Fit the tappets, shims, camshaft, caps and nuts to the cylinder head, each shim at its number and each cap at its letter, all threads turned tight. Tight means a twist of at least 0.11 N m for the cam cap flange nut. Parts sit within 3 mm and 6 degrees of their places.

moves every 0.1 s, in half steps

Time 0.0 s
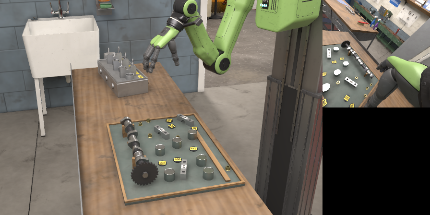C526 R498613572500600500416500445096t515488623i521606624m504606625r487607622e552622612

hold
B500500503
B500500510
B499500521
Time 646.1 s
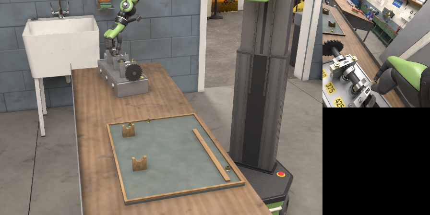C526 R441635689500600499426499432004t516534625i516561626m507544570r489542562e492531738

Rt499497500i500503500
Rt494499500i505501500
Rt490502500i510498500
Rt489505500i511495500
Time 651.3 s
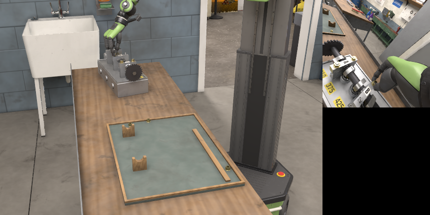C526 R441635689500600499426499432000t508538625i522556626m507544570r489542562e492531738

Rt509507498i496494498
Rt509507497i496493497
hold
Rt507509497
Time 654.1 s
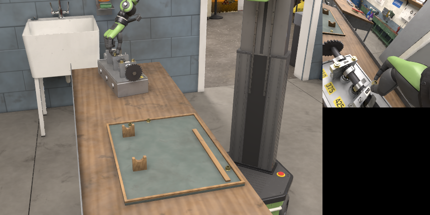C526 R441635689500600499426499432007t515532624i517563625m507544570r489542562e492531738

Rt488504500i510497500
Rt489506500i509494500
Rt495507500i504493500
Rt503508499i499492499
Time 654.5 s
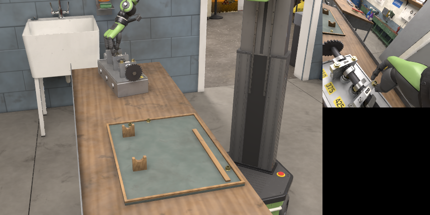C526 R441635689500600499426499432000t503537625i527558626m507544570r489542562e492531738

Rt508509499i496491498
Rt509506499i496494498
hold
Ri497496498
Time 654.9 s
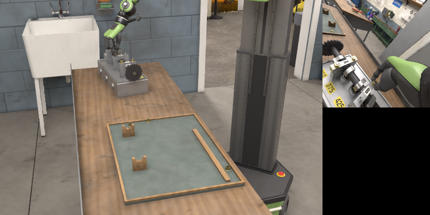C526 R441635689500600499426499432000t507539624i524555625m507544570r489542562e492531738

Rt508505499i497495498
Rt508506498i496495498
Rt509506498i496495498
Rt509507497i496494497
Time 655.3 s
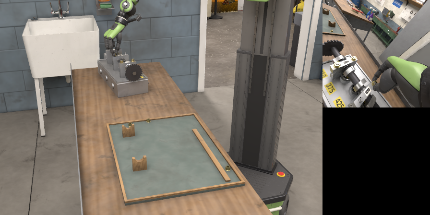C526 R441635689500600499426499432000t510536625i519558626m507544570r489542562e492531738

Rt509508497i497493497
hold
Rt504500500i498500500
Rt503498500i499503500
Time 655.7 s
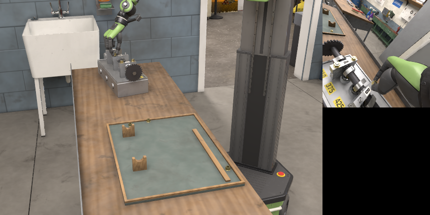C526 R441635689500600499426499432002t514535625i516560626m507544570r489542562e492531738

Rt502496500i499504500
Rt499497500i501503500
Rt494498500i506501500
Rt490502500i510498500
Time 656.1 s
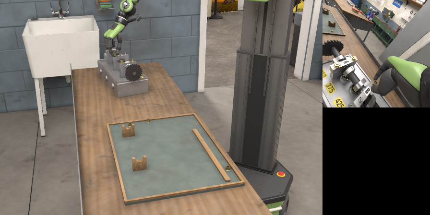C526 R441635689500600499426499432007t514532625i517563626m507544570r489542562e492531738

Rt489505500i511495500
Rt493507500i506494500
Rt500508500i501493499
Rt506509499i496491498
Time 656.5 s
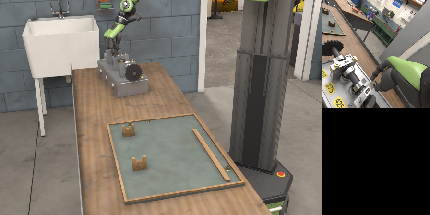C526 R441635689500600499426499432000t504538625i526555625m507544570r489542562e492531738

Rt508509498i495491497
Rt508505499i496495499
R501500498
Rt508505499i497496498
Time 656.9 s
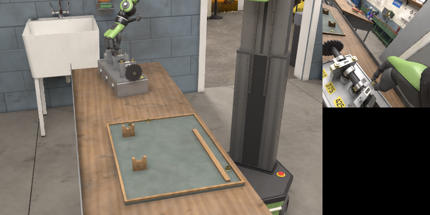C526 R441635689500600499426499432000t507538625i523555626m507544570r489542562e492531738

Rt508506498i497495497
Rt509506498i496495497
Rt509507498
Rt509507498i496493498
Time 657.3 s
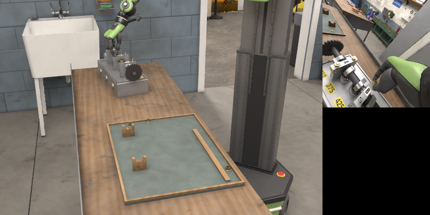C526 R441635689500600499426499432000t510536625i519558626m507544570r489542562e492531738

hold
Rt507509497
Rt503499499i499501499
Rt503496499i500504499
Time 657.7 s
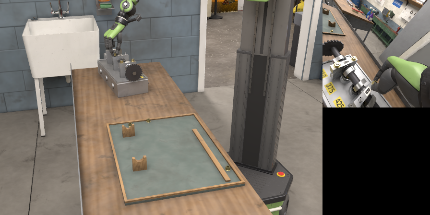C526 R441635689500600499426499432003t515535624i515560626m507544570r489542562e492531738

Rt501496500
Rt497497500i504502500
Rt491500500i508499500
Rt488504500i510496500
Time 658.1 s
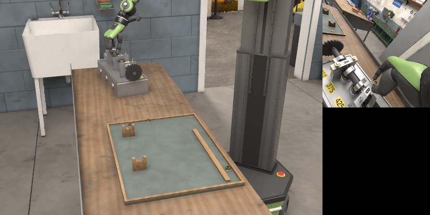C526 R441635689500600499426499432007t510532624i521562625m507544570r489542562e492531738

Rt490506500i508494500
Rt497507500i503494500
Rt504509500i498492499
Rt507509499i495491498
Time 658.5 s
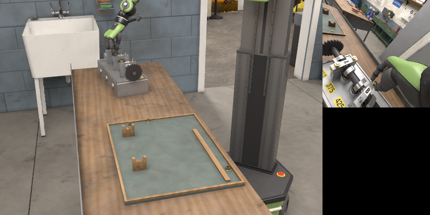C526 R441635689500600499426499432000t505539625i525554625m507544570r489542562e492531738

Rt508506499i496494498
Rt508505499
Ri497496498
Rt508505499
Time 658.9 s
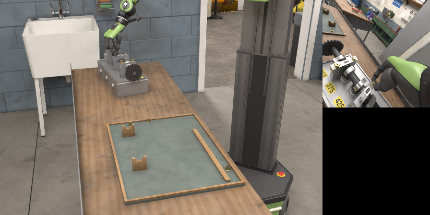C526 R441635689500600499426499432000t507538625i522556626m507544570r489542562e492531738

Rt509506498i497495498
Ri496494498
Rt509507497
Ri497493497
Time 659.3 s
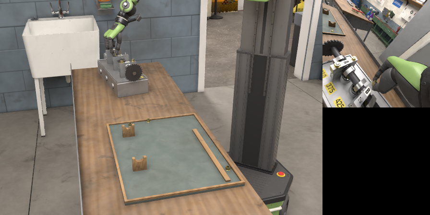C526 R441635689500600499426499432000t512536625i518558626m507544570r489542562e492531738

Rt508509497
Rt504500500i498501500
Rt503497500i499503500
Rt502495500i499504500
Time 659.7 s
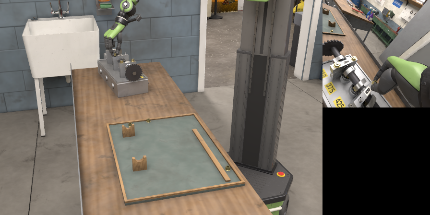C526 R441635689500600499426499432004t516534625i516561626m507544570r489542562e492531738

Rt498497499i501503499
Rt493499500i506500500
Rt489503500i510497500
Rt489506500i511495500
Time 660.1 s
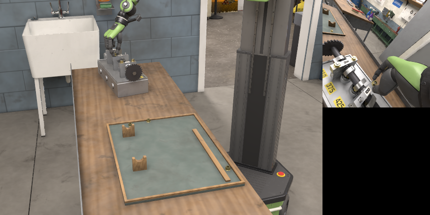C526 R441635689500600499426499432005t508533625i523561626m507544570r489542562e492531738

Rt494507500i506494499
Rt501508500i500493499
Rt506509499i495491498
Rt508508499i495491498
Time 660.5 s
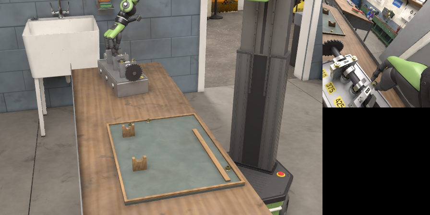C526 R441635689500600499426499432000t505540625i525554625m507544570r489542562e492531738

Rt508505499i497495499
Ri497496498
Rt509505499i497496498
Rt509506498i497496497
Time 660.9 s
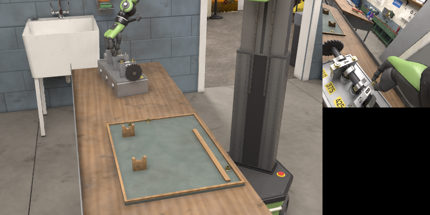C526 R441635689500600499426499432000t507538625i522556626m507544570r489542562e492531738

Rt509506498i496495498
Rt509507498
Ri496493498
Rt507508497
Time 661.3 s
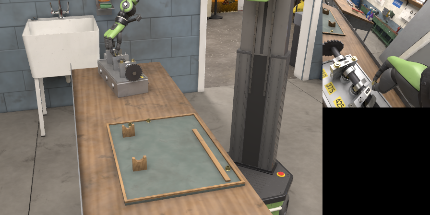C526 R441635689500600499426499432001t512536625i517559626m507544570r489542562e492531738

hold
Rt503498499i499502499
Rt502495500i499504500
Rt500496500i500504500
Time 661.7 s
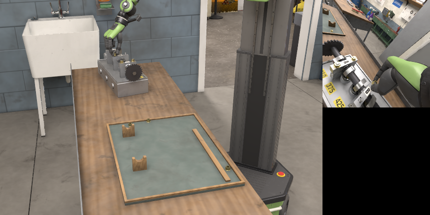C526 R441635689500600499426499432005t516533624i515562626m507544570r489542562e492531738

Rt495498500i504502500
Rt490502500i509499500
Rt489505500i511495500
Rt492506500i508494500
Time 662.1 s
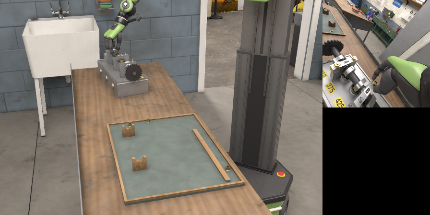C526 R441635689500600499426499432003t505534625i525560626m507544570r489542562e492531738

Rt499507500i502493499
Rt505509499i497492498
Rt508509499i495491498
Rt508506499i496495498
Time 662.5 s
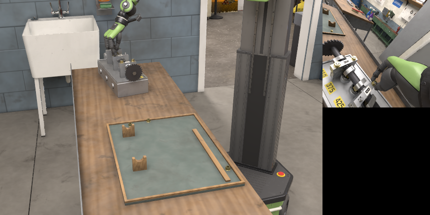C526 R441635689500600499426499432000t506540625i524554626m507544570r489542562e492531738

hold
Rt508505499i497496498
Rt508505498i497495498
Rt509506498i497495498
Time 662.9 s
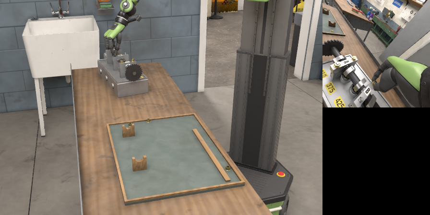C526 R441635689500600499426499432000t508537625i521557626m507544570r489542562e492531738

Rt509507498i497494498
Rt509507498i497493498
Rt508508497i497493497
Rt507509497i498492497
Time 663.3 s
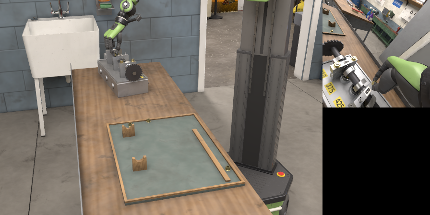C526 R441635689500600499426499432001t513536625i517559626m507544570r489542562e492531738

Rt504499499i498501499
Rt503496500i499504500
Rt501496500
Rt497497500i503503500
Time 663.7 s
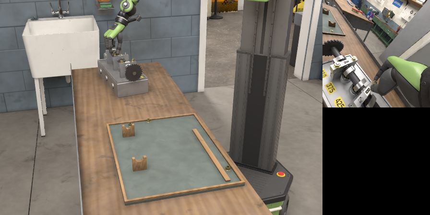C526 R441635689500600499426499432006t516532624i515562626m507544570r489542562e492531738

Rt492500500i508500500
Rt488504500i510497500
Rt489506500i509494500
Rt496507499i504493499
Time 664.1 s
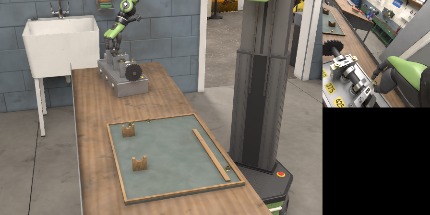C526 R441635689500600499426499432001t503535625i527559626m507544570r489542562e492531738

Rt503508499i499492498
Rt507509499i495491498
Rt508506500
Rt508505500i497496499
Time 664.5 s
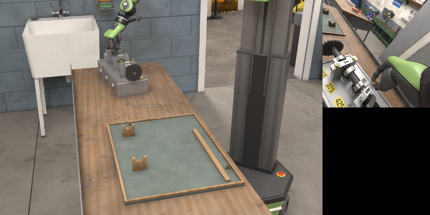C526 R441635689500600499426499432000t506539625i524554626m507544570r489542562e492531738

Rt508505499i497496498
Rt508505499
Rt509506498i497495498
Ri497495498
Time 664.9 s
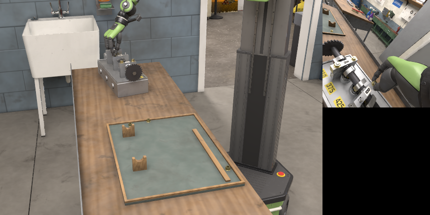C526 R441635689500600499426499432000t508537625i522556626m507544570r489542562e492531738

Rt509507497i496494497
Rt509508497
hold
Rt504500500i498500500
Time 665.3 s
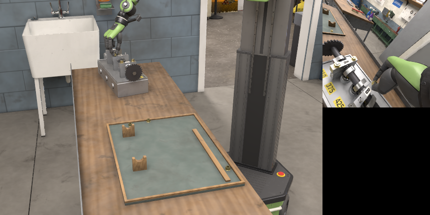C526 R441635689500600499426499432001t514536624i517559626m507544570r489542562e492531738

Rt503497500i498503500
Rt503496500i499504500
Rt500496500i501503500
Rt494499500i506501500
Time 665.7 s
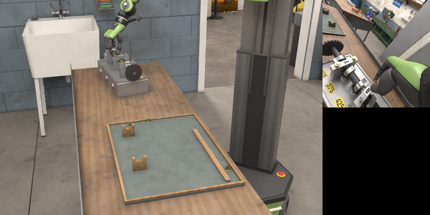C526 R441635689500600499426499432007t516532625i516563626m507544570r489542562e492531738

Rt489502500i509498500
Rt488506500i510495500
Rt493507500i506494500
Rt500508499i501493499
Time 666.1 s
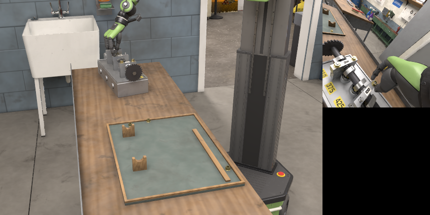C526 R441635689500600499426499432000t503537625i527558626m507544570r489542562e492531738

Rt506509499i497491498
Rt508509499i495491498
Rt508505500i496495499
Rt508505499
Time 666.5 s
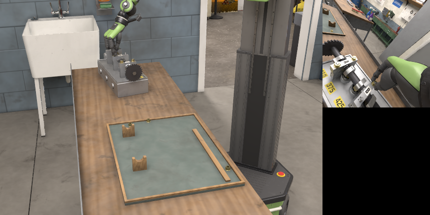C526 R441635689500600499426499432000t506539625i523555626m507544570r489542562e492531738

Ri497496498
Rt509506498i497495497
Ri497495497
Rt509507497i496494497
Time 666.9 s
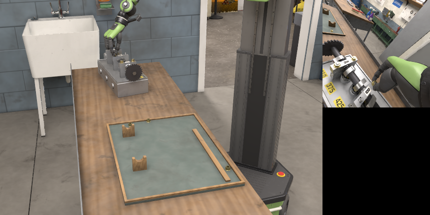C526 R441635689500600499426499432000t509537625i520557626m507544570r489542562e492531738

Rt509508497
hold
hold
Rt503499500i499501500
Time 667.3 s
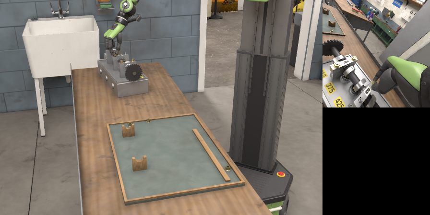C526 R441635689500600499426499432001t514536625i517559626m507544570r489542562e492531738

Rt503496500i499504500
Rt502496500i499504500
Rt497497500i503502500
Rt491500500i508499500
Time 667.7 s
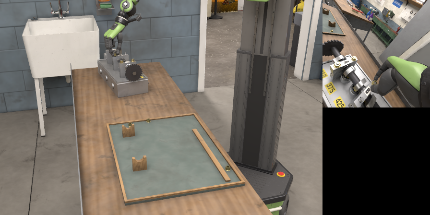C526 R441635689500600499426499432007t516532625i516563626m507544570r489542562e492531738

Rt488504500i511496500
Rt490507500i508494500
Rt497507499i503494499
Rt504509499i498492498
